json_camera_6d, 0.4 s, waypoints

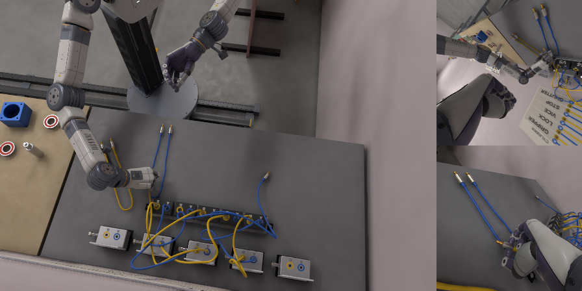R -259 134 1214, 5 40 91, 96 -27 6, 0, tips 18 35 105, 18 57 108, 7 44 64, -10 41 58, -21 41 52. L -126 -180 1000, -16 90 -41, 85 -8 -52, 0, tips 14 -46 122, 22 -51 126, 4 -49 125, -13 -51 122, -28 -53 109. Base. Camera 1184, -1 -38 -92
{"right": {"position": [-0.259, 0.134, 1.214], "rotation": [-0.272, -0.875, 0.401, 0.961, -0.269, 0.065], "gripper": 0.000, "thumb": [0.018, 0.035, 0.105], "index": [0.018, 0.057, 0.108], "middle": [0.007, 0.044, 0.064], "ring": [-0.010, 0.041, 0.058], "little": [-0.021, 0.041, 0.052]}, "left": {"position": [-0.126, -0.180, 1.000], "rotation": [0.502, 0.434, 0.748, 0.849, -0.083, -0.521], "gripper": 0.000, "thumb": [0.014, -0.046, 0.122], "index": [0.022, -0.051, 0.126], "middle": [0.004, -0.049, 0.125], "ring": [-0.013, -0.051, 0.122], "little": [-0.028, -0.053, 0.109]}, "base": [0.000, 0.000, 0.000]}

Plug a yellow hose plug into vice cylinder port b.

{"right": {"position": [-0.259, 0.131, 1.207], "rotation": [-0.272, -0.875, 0.401, 0.961, -0.269, 0.065], "gripper": 0.001, "thumb": [0.020, 0.048, 0.098], "index": [0.022, 0.042, 0.099], "middle": [0.007, 0.045, 0.062], "ring": [-0.011, 0.043, 0.056], "little": [-0.022, 0.042, 0.051]}, "left": {"position": [-0.126, -0.180, 1.000], "rotation": [0.502, 0.434, 0.748, 0.849, -0.083, -0.521], "gripper": 0.001, "thumb": [0.019, -0.068, 0.111], "index": [0.019, -0.035, 0.119], "middle": [0.005, -0.044, 0.122], "ring": [-0.013, -0.052, 0.122], "little": [-0.027, -0.053, 0.109]}, "base": [0.000, 0.000, 0.000]}
